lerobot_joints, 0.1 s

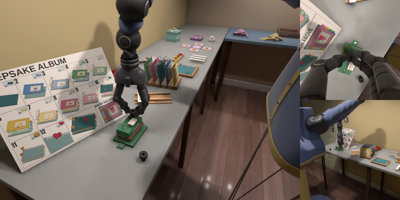R joints 116 10 -124 117 -55 11 -5, 611 47 94, 0 -1 -100, -95 -31 0, 15, tips 0 -19 176, 15 18 177, -15 19 178. Torso joints 660. Base. Camera 303 552 509, 36 -77 -54, -90 -43 1
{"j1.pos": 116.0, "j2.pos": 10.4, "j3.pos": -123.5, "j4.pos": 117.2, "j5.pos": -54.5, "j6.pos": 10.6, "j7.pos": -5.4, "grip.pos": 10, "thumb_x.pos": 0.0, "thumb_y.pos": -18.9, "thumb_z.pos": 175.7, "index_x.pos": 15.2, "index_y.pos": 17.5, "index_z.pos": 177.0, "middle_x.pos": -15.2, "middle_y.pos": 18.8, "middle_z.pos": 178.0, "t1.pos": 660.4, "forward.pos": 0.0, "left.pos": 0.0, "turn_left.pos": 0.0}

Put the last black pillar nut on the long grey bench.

{"j1.pos": 117.7, "j2.pos": 9.1, "j3.pos": -125.7, "j4.pos": 117.1, "j5.pos": -51.6, "j6.pos": 11.7, "j7.pos": -30.6, "grip.pos": 0, "thumb_x.pos": 0.0, "thumb_y.pos": -8.1, "thumb_z.pos": 171.7, "index_x.pos": 15.2, "index_y.pos": 9.8, "index_z.pos": 174.5, "middle_x.pos": -15.2, "middle_y.pos": 8.0, "middle_z.pos": 174.4, "t1.pos": 661.7, "forward.pos": 0.0, "left.pos": 0.0, "turn_left.pos": 0.0}
